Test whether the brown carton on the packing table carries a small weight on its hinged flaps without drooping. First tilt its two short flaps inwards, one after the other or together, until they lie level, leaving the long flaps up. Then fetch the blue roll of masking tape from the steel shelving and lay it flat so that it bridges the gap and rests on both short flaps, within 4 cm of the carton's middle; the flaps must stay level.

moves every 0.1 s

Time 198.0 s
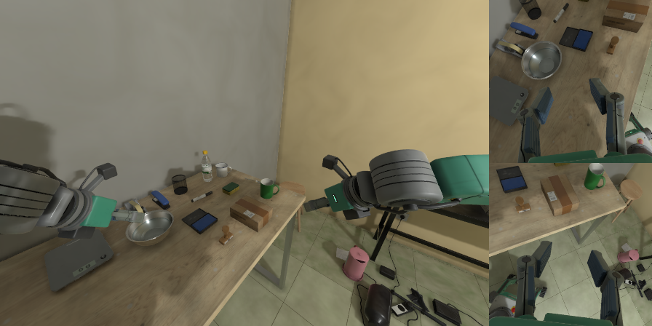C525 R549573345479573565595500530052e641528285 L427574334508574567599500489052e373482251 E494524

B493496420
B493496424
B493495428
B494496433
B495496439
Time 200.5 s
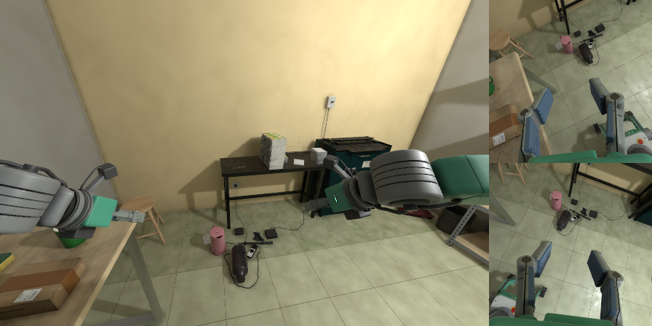C525 R549573345480573565595500530052e645529283 L428574334508574567599499489052e377482257 E494524

B538472417
B539471415
B540470413
B539470413
B539470414
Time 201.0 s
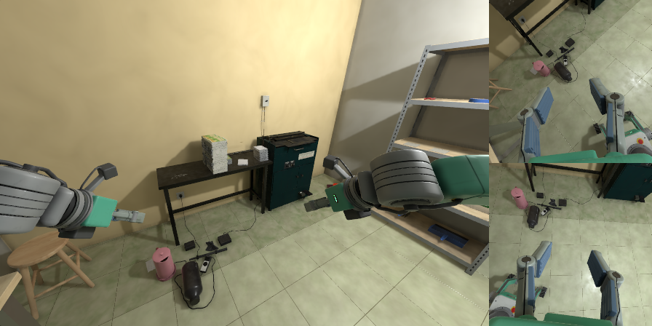C525 R549573345480573565595500530052e646529282 L428574334508574567599499489052e377482258 E494524

B538471416
B537472418
B536474421
B534475425
B532477430
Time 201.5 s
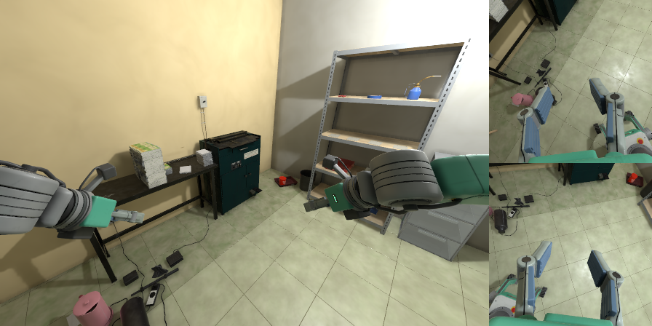C525 R549573345479573565595500530052e641528285 L427574334508574567599500489052e373482251 E494524

B529479436
B527481442
B524483449
B520486456
B516489465
